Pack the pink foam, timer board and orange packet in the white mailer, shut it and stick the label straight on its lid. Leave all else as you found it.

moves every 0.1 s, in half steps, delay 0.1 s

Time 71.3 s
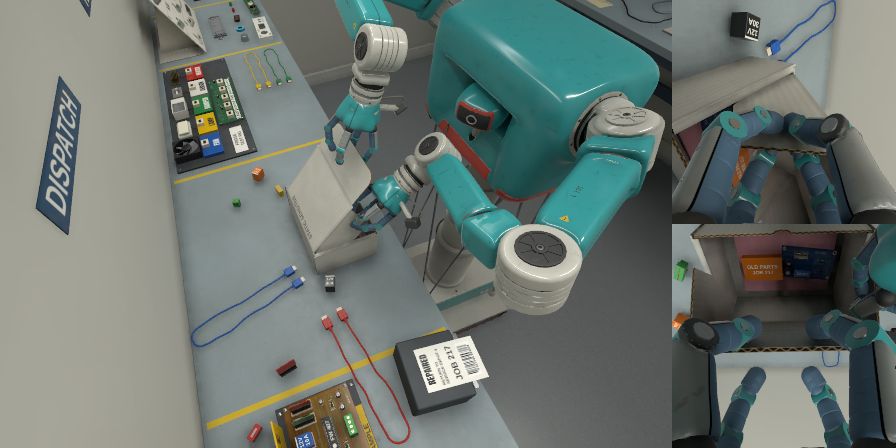C554 R500630388471595490461478411046t500470623i530500623m500529623r470500623e504569464 L504655363425561475481443420001t500507623i509500621m500493623r492500621e562609307

Lt498484490i495501498m496521486r515501491
Lt498483489i495501497m496521485r515501490
Lt498483489i495501497m495521485r516501490
Lt498483490i495501498m495521485r516501490
Lt499491495i498501499m497511493r508501495
Lt500500499i500500501m500501500r500500501
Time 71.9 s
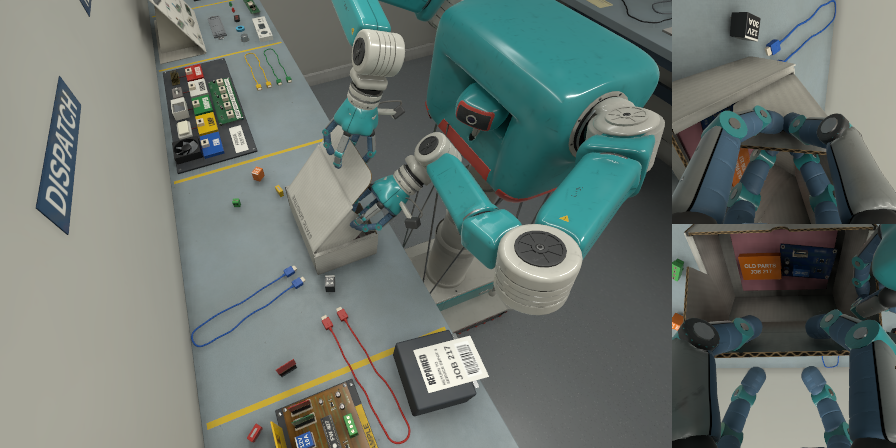C554 R499630388471595490461478411046t500470623i530500623m500529623r470500623e504570464 L504655363425561475481443420001t500507623i509500621m500493623r492500621e562609307

Lt500502500i501500500m500499500r499500500
Lt500503500i503500500m500497500r498500500
Lt500503500i504500500m500496500r497500500
Lt500509500i510500501m500490500r491500500
Lt500513500i511500501m500486500r486500501
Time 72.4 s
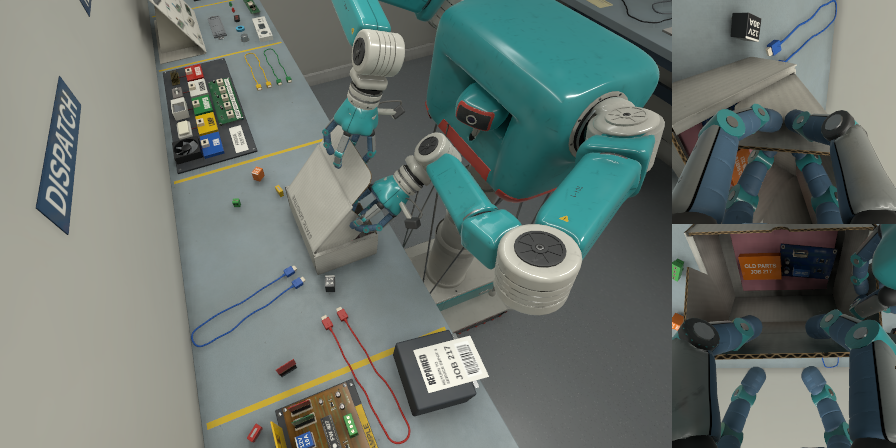C554 R499630388471595490461478411046t500470623i530500623m500529623r470500623e504570464 L504655363425561475480443420008t500511623i512500622m500490623r489500622e562609307

Lt500509500i507500501m500489500r491500501
Lm500494500
Lm500499500
L510490503i501500500
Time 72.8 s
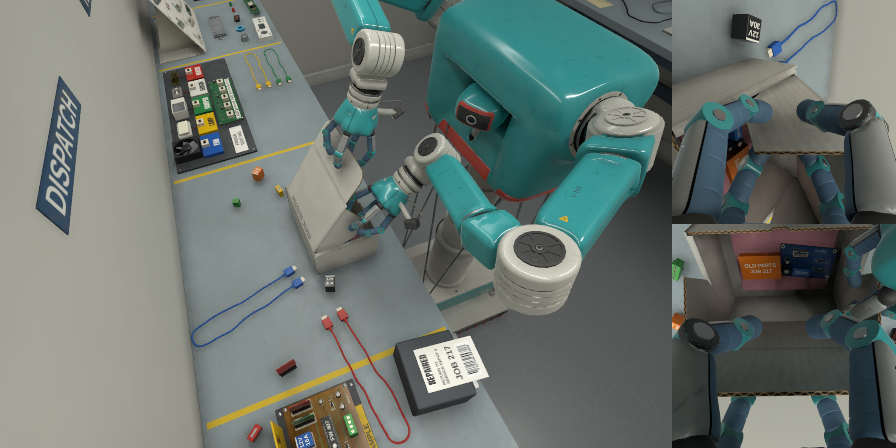C554 R499630388471595490461478411046t500470623i530500623m500529623r470500623e504570464 L504655363425562475480443420030t500522623i521500623m500478623r479500623e562609307

L525476508
Rr501500500 L532470512501500494500
L529472513503502481500
L523478507507504470500e505466496
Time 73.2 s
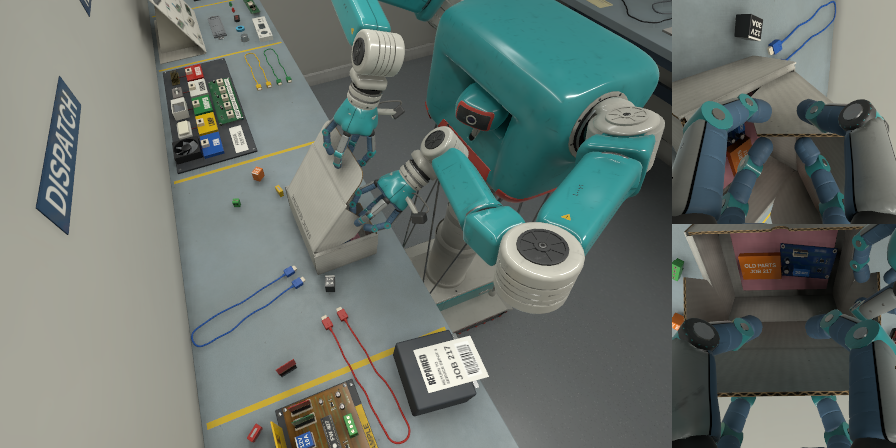C554 R499630388471595490461478411046t500470623i530500623m500529623r470500623e504570464 L508652364426563475479443420030t500522623i521500623m500478623r479500623e562607307

Re500500500 L520488497508502466500e514468489
L520496488509502464500
L521502481512502463500
L519504476514500464500
